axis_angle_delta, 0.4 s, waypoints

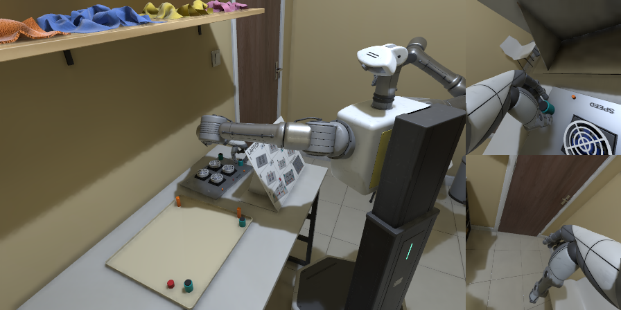R 427 -523 362, 0 0 -100, 100 0 0, 104, tips 9 -10 133, 25 112 135, 7 113 135, -11 113 131. L 623 251 41, 0 0 -100, 15 99 0, 32, tips 15 -26 134, 26 -75 136, 7 -75 135, -11 -43 71. Base. Camera -539 856 819, 78 -38 -49, -46 -89 -5

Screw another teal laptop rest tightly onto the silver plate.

right position: 0.0 0.0 0.0; rotation: -0.55 0.84 0.03 0.1
left position: 0.0 0.0 0.0; rotation: -0.44 -0.90 0.00 0.4; gripper: 1.9; thumb: 0.1 -0.5 0.0; index: 0.0 0.9 0.0; middle: 0.0 0.8 0.0; ring: 0.0 0.0 0.0
base: 0.0 0.0 0.0
